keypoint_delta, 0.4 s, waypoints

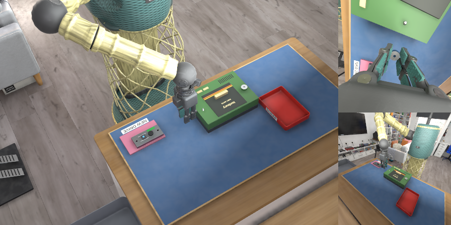R -52 1327 1017, -1 100 1, 54 1 -84, 21. Camera 1429, -7 79 61, 100 9 0

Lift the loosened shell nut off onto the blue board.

R495538496533500500468499502
